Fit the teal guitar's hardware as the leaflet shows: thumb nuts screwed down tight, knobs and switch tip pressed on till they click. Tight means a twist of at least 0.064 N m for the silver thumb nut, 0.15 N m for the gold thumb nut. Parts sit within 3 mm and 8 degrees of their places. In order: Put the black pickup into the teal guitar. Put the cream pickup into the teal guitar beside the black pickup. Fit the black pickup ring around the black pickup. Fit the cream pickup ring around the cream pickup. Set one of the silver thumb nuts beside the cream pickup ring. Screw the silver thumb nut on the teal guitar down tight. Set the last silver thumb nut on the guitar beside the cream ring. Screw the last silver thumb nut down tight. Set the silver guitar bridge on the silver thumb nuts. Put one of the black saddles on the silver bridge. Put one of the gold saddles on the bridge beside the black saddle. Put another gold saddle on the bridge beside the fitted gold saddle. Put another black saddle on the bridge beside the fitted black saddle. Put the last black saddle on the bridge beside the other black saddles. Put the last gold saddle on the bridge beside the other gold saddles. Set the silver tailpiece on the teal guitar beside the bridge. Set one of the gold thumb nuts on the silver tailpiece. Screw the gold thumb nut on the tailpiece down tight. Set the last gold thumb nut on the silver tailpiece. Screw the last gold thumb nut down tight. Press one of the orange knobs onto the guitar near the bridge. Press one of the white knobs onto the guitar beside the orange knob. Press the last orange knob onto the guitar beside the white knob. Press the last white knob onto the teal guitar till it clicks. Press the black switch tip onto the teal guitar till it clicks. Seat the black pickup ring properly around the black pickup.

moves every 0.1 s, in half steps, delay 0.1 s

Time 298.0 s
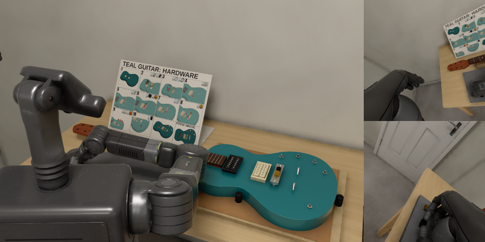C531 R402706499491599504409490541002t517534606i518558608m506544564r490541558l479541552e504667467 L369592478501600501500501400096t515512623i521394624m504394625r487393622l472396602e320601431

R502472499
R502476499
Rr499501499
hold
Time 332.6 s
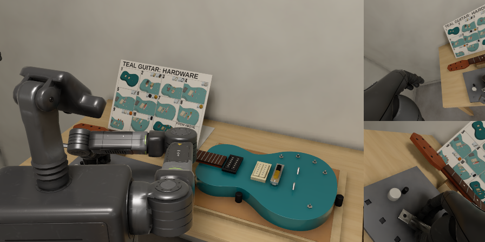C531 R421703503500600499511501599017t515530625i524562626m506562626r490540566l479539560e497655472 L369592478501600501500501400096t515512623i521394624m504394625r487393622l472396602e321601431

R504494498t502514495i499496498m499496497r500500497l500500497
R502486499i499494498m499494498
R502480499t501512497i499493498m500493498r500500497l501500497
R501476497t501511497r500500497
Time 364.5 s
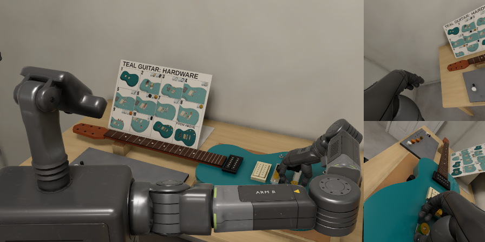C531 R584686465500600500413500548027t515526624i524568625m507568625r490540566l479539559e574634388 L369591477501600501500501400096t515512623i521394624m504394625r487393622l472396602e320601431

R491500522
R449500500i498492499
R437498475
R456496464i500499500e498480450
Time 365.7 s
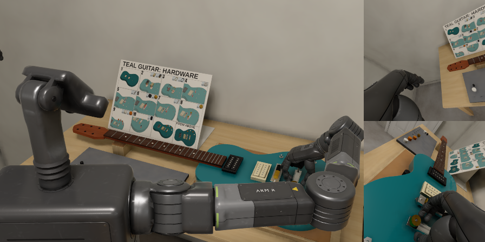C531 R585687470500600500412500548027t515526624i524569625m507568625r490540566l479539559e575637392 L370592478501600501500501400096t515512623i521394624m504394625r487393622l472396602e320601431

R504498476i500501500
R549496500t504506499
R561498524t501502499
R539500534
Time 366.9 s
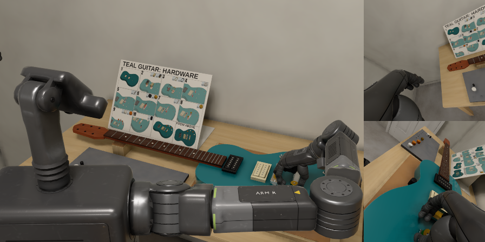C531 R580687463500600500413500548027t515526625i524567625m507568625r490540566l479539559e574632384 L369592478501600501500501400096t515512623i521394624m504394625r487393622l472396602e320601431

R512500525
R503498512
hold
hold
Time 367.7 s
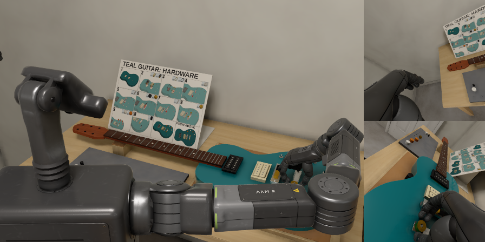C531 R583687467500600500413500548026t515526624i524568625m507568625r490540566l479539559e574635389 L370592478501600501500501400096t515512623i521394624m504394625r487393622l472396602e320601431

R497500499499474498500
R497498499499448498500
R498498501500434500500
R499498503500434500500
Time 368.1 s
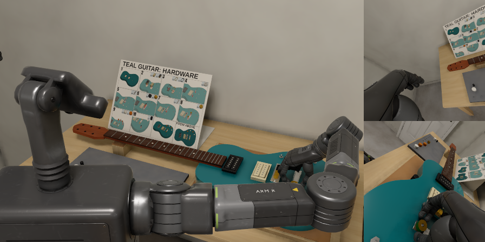C531 R583687466501600500405501533026t515526624i524568625m507568625r490540566l479539559e575637394 L369591478501600501500501400096t515512623i521394624m504394625r487393622l472396602e320601431

R498498501500456500500
hold
hold
hold
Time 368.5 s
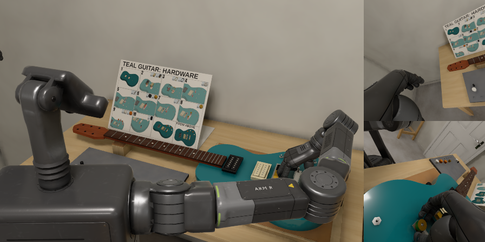C531 R583688467500600501400500502026t515526624i524568625m507568625r490540566l479539559e574641402 L370592478501600501500501400096t515512623i521394624m504394625r487393622l472396602e320601431

Rt500505500i500495500m500495500
R498498501i500490500m500490500
Rt500505500i500493500m500495500
Rt500505500i500495500m500495500
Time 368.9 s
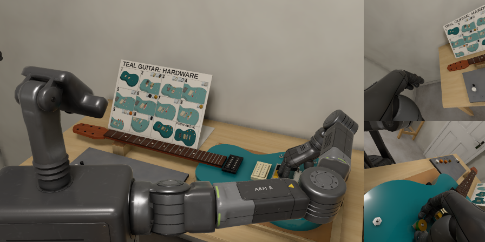C531 R583687467500600500400500502019t515529625i524563625m507563625r490540566l479539559e574641403 L369592478501600501500501400096t515512623i521394624m504394625r487393622l472396602e320601431

Rt500506498i499498499m499497498
Rt501517494i499493497m499492496r500500497l500500498
Rt502526489i498488495m499488494
Rt502527489i498487495m499487494r500500497l500500497
Rt502523491i498488496m499488495r500500497
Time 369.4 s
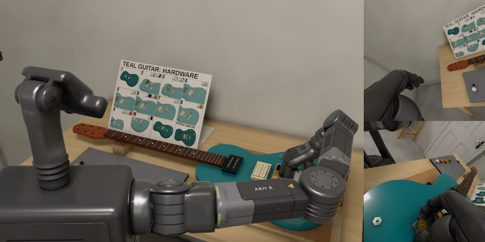C531 R583688467500600500400500502014t516532624i524561625m506561625r490540565l479539558e574641403 L370592478501600501500501400096t515512623i521394624m504394625r487393622l472396602e320601431

Rt500518494i498491497m500490496l501501498
R496496500500512500500r500500497l501501498
R497496499500532500500r500500497l500501498
R497496499500548500500l500500498
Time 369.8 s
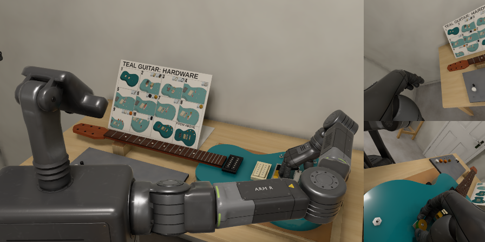C531 R583688467500600500400500505013t516532624i524560625m507561625r491540561l479540555e574641402 L370592478501600501500501400096t515512623i521394624m504394625r487393622l472396602e320601431

R498496501500554500500r499501497l500500498
R498498501500544500500
R498496501500524500500t504520493m499489495l500501498
Rt505523491i498491496m499487494r500501499
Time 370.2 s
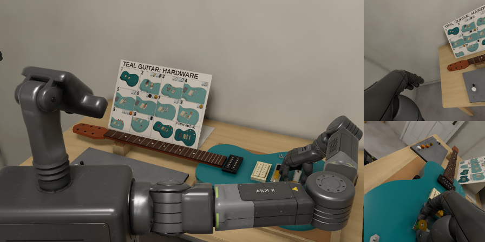C531 R583688466500600500407500537013t513532624i524559625m507561625r490541558l479540553e575637393 L369591478501600501500501400096t515512623i521394624m504394625r487393622l472396602e320601431

Rt506525490i498489496m499486493l500501499
Rt507527489m499485493r500501499
R498496501502504499500r500501499
R498496501502522499500r500501499
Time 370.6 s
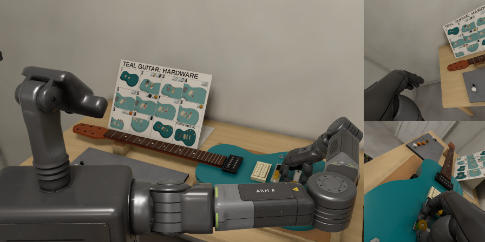C531 R583688466500600500408500540012t513533624i524559625m507561625r490542557l478542551e575636392 L370592478501600501500501400096t515512623i521394624m504394625r487393622l472396602e320601431

R498496501500542500500
R498496501500554500500e496480451
R498496501500552500500
R498496501502534499500
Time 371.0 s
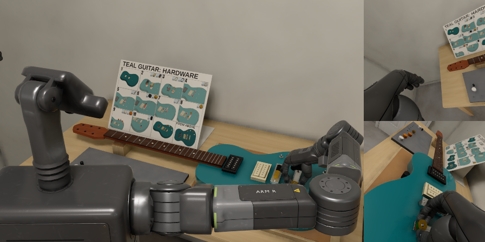C531 R583688466500600500418500557012t513533624i524559625m507561625r490542556l478542551e574633385 L370592478501600501500501400096t515512623i521394624m504394625r487393622l472396602e320601431

Rt510526489
R499498503500504500500
Rt512526489m497483492
hold
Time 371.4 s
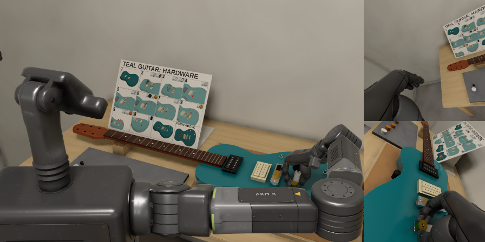C531 R583687466500600500430500572012t511533624i524558625m508562626r490542556l478542551e573631381 L369591478501600501500501400096t515512623i521394624m504394625r487393622l472396602e321601431

Rt506514496i499495498m499491496
Rt499500500i500501500m502499500
Rt499499500i500502500m502501500
Rt499499500i500502500m501502500
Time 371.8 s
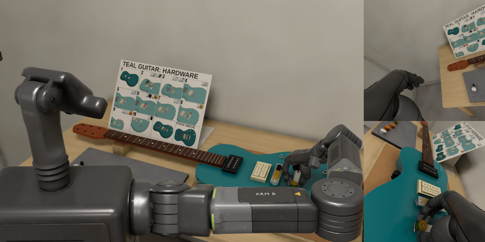C531 R583687466500600500431499572014t511531624i525559625m508562626r490542556l478542551e573631381 L370591478501600501500501400096t515512623i521394624m504394625r487393622l472396602e321601431

Rt500499500i500502500m500503500
Rt500498500i500502500m500503500
Rt502494500i500508500m500506500r500500503l500498502
Rt503495500i499509500m499504499r500499504l501497503
Ri499506500r500497504l500498505
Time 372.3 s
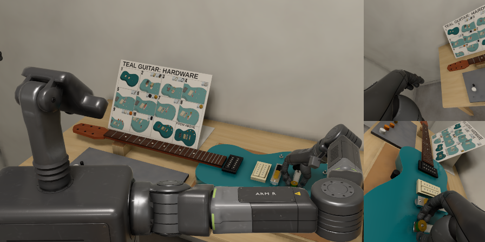C531 R583687467500600500431500572022t511528624i525563625m508567626r490542557l478541551e574631381 L370592478501600501500501400096t515512623i521394624m504394625r487393622l472396602e320601431

Rt502499500r500499505
R497496499m499500500l500500502
R498492501r500500504l501500502
R498486501
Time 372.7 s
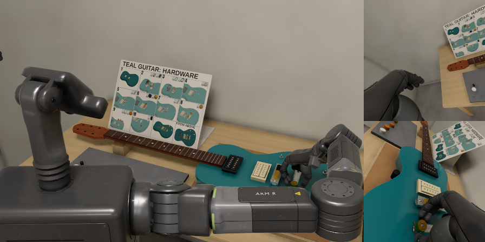C531 R583687467500600500431500572029t514525624i524569625m507569625r490541563l478539556e574631381 L370592478501600501500501400096t515512623i521394624m504394625r487393622l472396602e320601431

R498480501r500500502l501500502
R497476499l500500502
R497472499r500500501
R497476499
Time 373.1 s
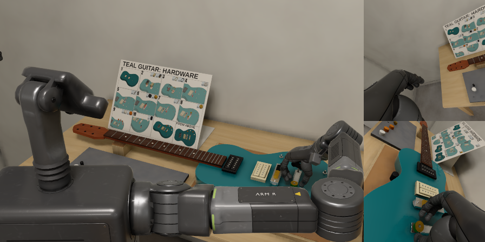C531 R583684467500600500431500572030t514524624i524569625m506569625r490540565l479539559e573631381 L370592478501600501500501400096t515512623i521394624m504394625r487393622l472396602e320601431

hold
hold
hold
R498498501
hold
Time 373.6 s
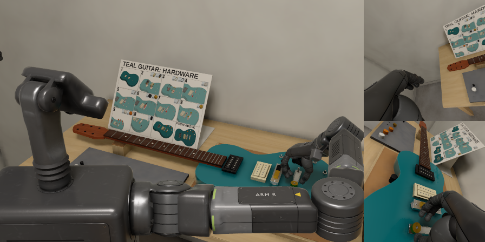C531 R583681466500600500431500572030t514524624i524569625m506569625r490540566l479539559e573631381 L370592478501600501500501400096t515512623i521394624m504394625r487393622l472396602e320601431

hold
R496496502
hold
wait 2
R475498503
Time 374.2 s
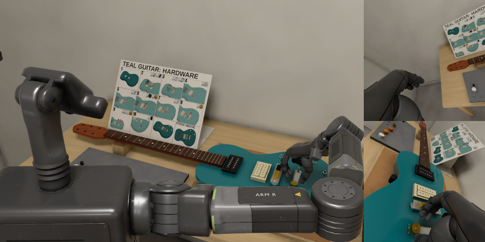C531 R583681467500600500431500572030t514524624i524569625m506569625r490540566l479539559e573631381 L370592478501600501500501400096t515512623i521394624m504394625r487393622l472396602e320601431

R451498509t501499500i500501500m500501500
R424496513499498498500
R410496515500496500500
R397498517500496500500
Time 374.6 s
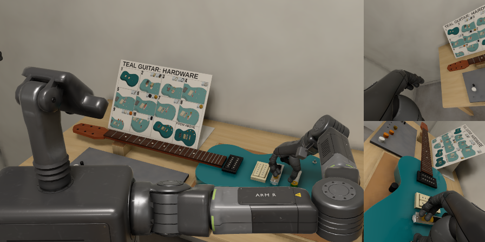C531 R572681469501600500430501571031t515524624i524570625m506570625r490540566l479539559e573630380 L369592478501600501500501400096t515512623i521394624m504394625r487393622l472396602e320601431

R391498518500494500500
R389496519500494500500
R389496519501494502500
R389498519501494502500
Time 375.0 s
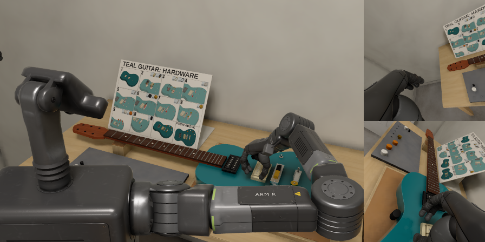C531 R551681472501600500428501569031t515524624i524570625m506570625r490540566l479539559e573630381 L369592478501600501500501400096t515512623i521394624m504394625r487393622l472396602e321601431

R389498519500494500500
R389498519500492500500
R387498520
R387498520501494502500
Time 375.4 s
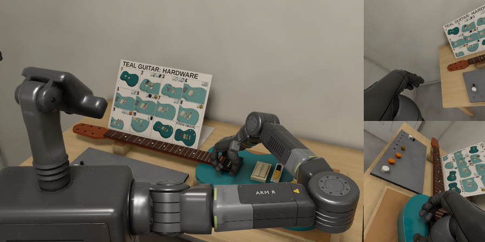C531 R528681476501600500424501565031t515524624i524570625m506570625r490540566l479539559e574634389 L369592478501600501500501400096t515512623i521394624m504394625r487393622l472396602e321601431

R389498519501494502500
R392496520500492500500e490540585
R389496519500492500500e481540594
R389496519502494499500
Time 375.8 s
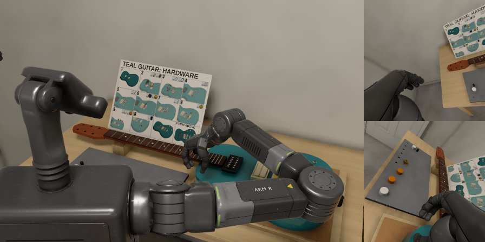C531 R506681480500600500421501562031t515524624i524570625m506570625r490540566l479539559e573643404 L369592478501600501500501400096t515512623i521394624m504394625r487393622l472396602e321601431

R388500517500494500500
R391498518500494500500
R391498518501494502500
R391498518501494502500
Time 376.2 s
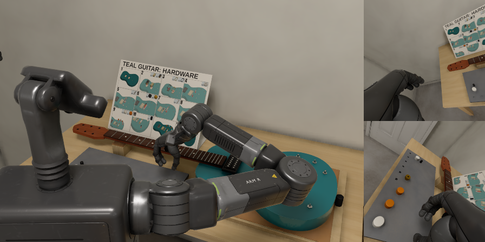C531 R483681484501600499419501558031t515524624i524570625m506570625r490540566l479539559e566651425 L369592478501600501500501400096t515512623i521394624m504394625r487393622l472396602e320601431

R391498518500494500500
R391496518502494499500e425512592
R391498518502494499500e420508586
R390502516501494502500e417508576
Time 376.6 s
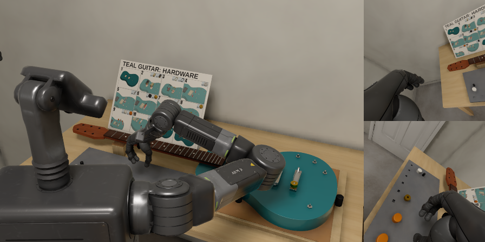C531 R461681488501600500416501555031t515524624i524570625m506570625r490540566l479539559e552655445 L369592478501600501500501400096t515512623i521394624m504394625r487393622l472396602e320601431

R396510515501494502500
R415530513
R439550508
R468562502
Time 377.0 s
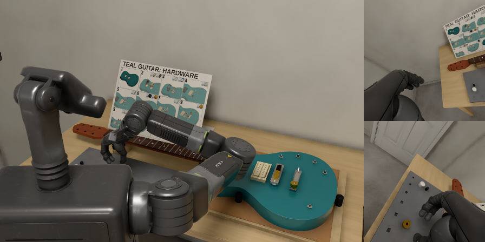C531 R441685491501600500415501552032t515524624i524570625m506570625r490540566l479539559e536658459 L369592478501600501500501400096t515512623i521394624m504394625r487393622l472396602e321601431

R487558500
R499548498
R501536497
R502518499
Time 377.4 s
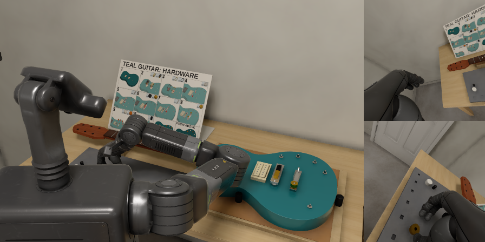C531 R438696492500600500415500552032t515524624i524570625m506570625r490540566l479539559e532664458 L369592478501600501500501400096t515512623i521394624m504394625r487393622l472396602e320601431

R502504499
R502498499
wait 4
R505498496
hold
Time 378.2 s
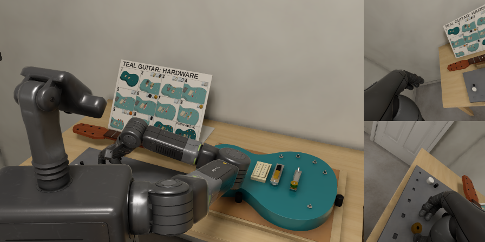C531 R438698492500600500415500552032t515524624i524570625m506570625r490540566l479539559e533666458 L369592478501600501500501400096t515512623i521394624m504394625r487393622l472396602e320601431

hold
hold
R504500498
R504504498
R504510498
